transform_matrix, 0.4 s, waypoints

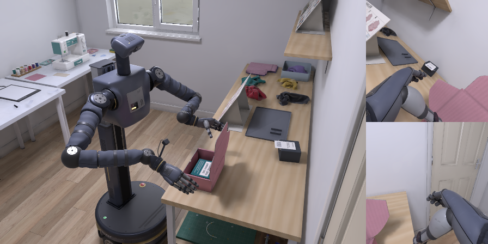R 621 -236 174, 50 47 -73, 85 -43 30, 90, tips 15 -6 125, 21 100 125, 4 99 125, -13 99 122, -28 100 105. L 535 199 181, 89 -26 -38, -30 -95 -4, 96, tips 15 13 123, 21 -107 124, 4 -107 125, -13 -107 121, -28 -105 101. Base. Camera 1188 -1122 1085, -49 72 -50, 83 56 -1
right matrix: 0.174 0.850 0.497 0.621 0.769 -0.432 0.471 -0.236 0.615 0.300 -0.729 0.174; gripper: 0.090; thumb: 0.015 -0.006 0.125; index: 0.021 0.100 0.125; middle: 0.004 0.099 0.125; ring: -0.013 0.099 0.122; little: -0.028 0.100 0.105
left matrix: 0.356 -0.296 0.886 0.535 -0.153 -0.954 -0.258 0.199 0.922 -0.044 -0.385 0.181; gripper: 0.096; thumb: 0.015 0.013 0.123; index: 0.021 -0.107 0.124; middle: 0.004 -0.107 0.125; ring: -0.013 -0.107 0.121; little: -0.028 -0.105 0.101
base: 0.000 0.000 0.000

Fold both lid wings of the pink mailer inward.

right matrix: 0.352 0.659 0.665 0.637 0.397 -0.748 0.531 -0.149 0.847 0.077 -0.525 0.181; ring: -0.012 0.100 0.122
left matrix: 0.339 -0.228 0.913 0.572 -0.080 -0.974 -0.213 0.198 0.937 -0.001 -0.348 0.183; middle: 0.004 -0.108 0.125; little: -0.028 -0.105 0.102
